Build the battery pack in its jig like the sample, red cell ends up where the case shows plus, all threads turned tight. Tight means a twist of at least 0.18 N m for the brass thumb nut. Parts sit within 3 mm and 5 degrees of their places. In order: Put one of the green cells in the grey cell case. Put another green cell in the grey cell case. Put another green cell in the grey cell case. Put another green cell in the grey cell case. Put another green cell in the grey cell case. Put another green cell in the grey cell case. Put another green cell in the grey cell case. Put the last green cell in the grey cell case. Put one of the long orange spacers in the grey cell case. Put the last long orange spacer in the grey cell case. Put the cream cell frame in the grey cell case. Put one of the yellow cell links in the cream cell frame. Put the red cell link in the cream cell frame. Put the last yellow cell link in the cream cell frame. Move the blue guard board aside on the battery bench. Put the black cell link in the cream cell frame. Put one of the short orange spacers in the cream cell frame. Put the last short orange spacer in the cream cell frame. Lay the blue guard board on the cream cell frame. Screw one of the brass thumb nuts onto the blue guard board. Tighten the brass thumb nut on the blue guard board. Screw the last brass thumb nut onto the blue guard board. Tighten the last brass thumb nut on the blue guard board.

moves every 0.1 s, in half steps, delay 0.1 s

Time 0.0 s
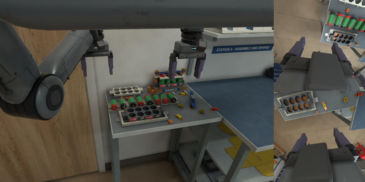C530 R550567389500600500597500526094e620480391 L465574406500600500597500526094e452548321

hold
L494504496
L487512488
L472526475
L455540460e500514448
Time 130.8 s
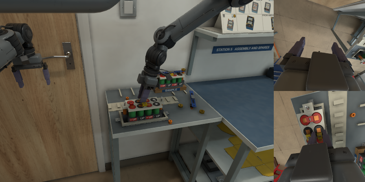C530 R512608411475597493474500597023e583493396 L395589407500600500595500532094e402553318

hold
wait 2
R510486505501502497500
R523474513501504496500
R552480529501508491500
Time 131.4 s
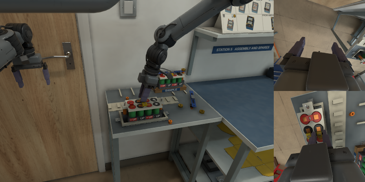C530 R514605412477597494476500597023e585490395 L395589407500600500595500532094e402553318

R580492543499514485500
R593496551501516483500
R596498552500516481500
R597502549500516481500
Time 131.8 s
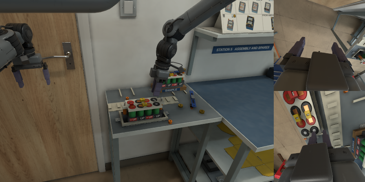C530 R533604423488599496487503599023e588486393 L395589407500600500595500532094e402553318

R596504552501516483529
R595510550498516482500
R594514548498516482500e489502517
R593518549498514482500
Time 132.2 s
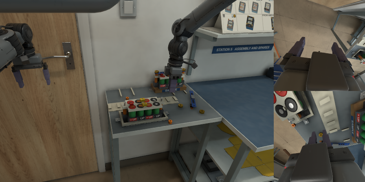C530 R555606434501600495500505600023e587485394 L395589407500600500595500532094e402553318

R595520550498514482500
R592524547496516482500
R589526546496516482500
R587528544499514484500
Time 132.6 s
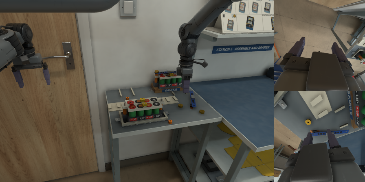C530 R576611445514599492513507599052e581491400 L395589407500600500595500532094e402553318

R579528541499512485500
R553530526499508490500
R523530513500504494500
R508520504
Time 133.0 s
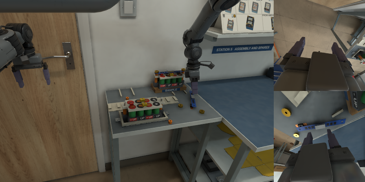C530 R588617451520597490520506598052e573498405 L395589407500600500595500532094e402553318

hold
hold
hold
hold
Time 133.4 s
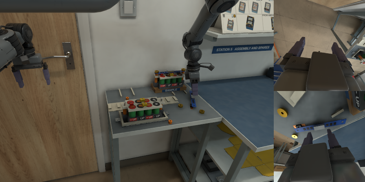C530 R588618451521597490520506598052e573499405 L395589407500600500595500532094e402553318

hold
R500510500499500496500
R500520500498498494500
R498526501498498494500
R500528500
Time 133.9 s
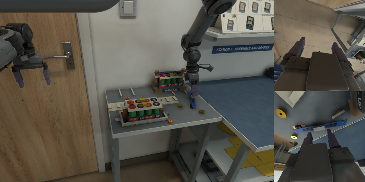C530 R588621451524597489519506598052e569502407 L395589407500600500595500532094e402553318

R500524500
R500518500
R500510500
hold
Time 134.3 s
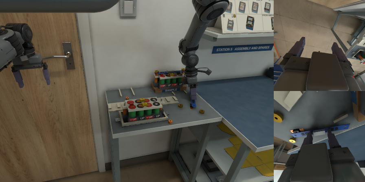C530 R588626451525596489519506598052e565505408 L395589407500600500595500532094e402553318

R500500500
R500500500500500500460
R498500501500500500460
R500500500500500500460
R500500500
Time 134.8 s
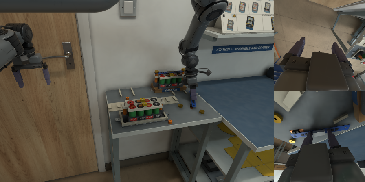C530 R588626451525596489519506598047e565505408 L395589407500600500595500532094e402553318

R500500500500500500460
hold
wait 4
R504484499500494500500
R511472496502484499500
